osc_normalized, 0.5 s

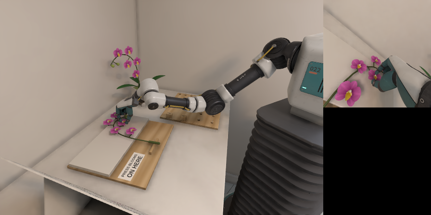R 603 -508 864, 10 -10 -99, 68 -72 14, 7, tips 15 32 124, 16 63 126, 7 45 63, -10 43 56, -22 42 50. Base. Camera 824 236 1333, -45 -77 -46, -87 50 2

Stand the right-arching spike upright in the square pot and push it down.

[0.000, 0.000, 0.000, 0.000, 0.000, 0.000, 0.72, -0.001, -0.016, 0.000, 0.000, 0.011, 0.000, 0.000, -0.012, 0.063, 0.001, -0.018, 0.050, 0.000, -0.017, 0.049, 0.000, 0.000, 0.000]
